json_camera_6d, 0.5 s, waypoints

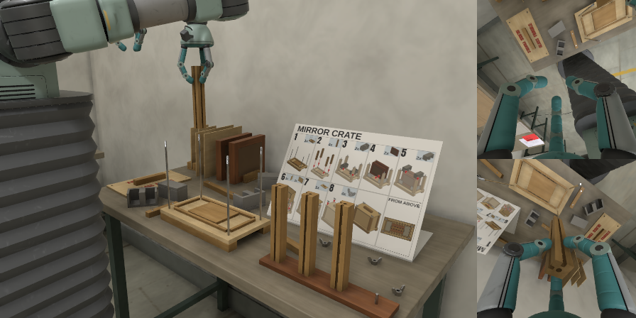R -117 -234 1072, 0 97 25, -71 -18 68, 22, tips 0 -16 145, 18 10 145, -18 10 146. L -322 -341 1111, 0 97 26, 78 16 -60, 34, tips 0 25 147, 22 -13 147, -22 -12 147. Base. Camera 1261, -1 -97 -26
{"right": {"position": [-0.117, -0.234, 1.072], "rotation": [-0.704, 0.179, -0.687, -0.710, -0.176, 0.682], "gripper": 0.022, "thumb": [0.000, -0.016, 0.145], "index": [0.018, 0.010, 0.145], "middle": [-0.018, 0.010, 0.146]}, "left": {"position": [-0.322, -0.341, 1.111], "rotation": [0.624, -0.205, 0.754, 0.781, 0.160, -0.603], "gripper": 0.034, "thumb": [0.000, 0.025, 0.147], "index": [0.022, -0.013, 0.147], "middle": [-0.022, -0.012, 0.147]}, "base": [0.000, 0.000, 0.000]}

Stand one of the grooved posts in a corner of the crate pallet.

{"right": {"position": [-0.125, -0.226, 1.085], "rotation": [-0.687, 0.184, -0.703, -0.727, -0.170, 0.665], "gripper": 0.008, "thumb": [0.000, -0.012, 0.143], "index": [-0.003, 0.006, 0.135], "middle": [0.003, 0.006, 0.136]}, "left": {"position": [-0.321, -0.341, 1.110], "rotation": [0.624, -0.206, 0.754, 0.782, 0.160, -0.603], "gripper": 0.034, "thumb": [0.000, 0.025, 0.147], "index": [0.021, -0.012, 0.146], "middle": [-0.021, -0.013, 0.146]}, "base": [0.000, 0.000, 0.000]}
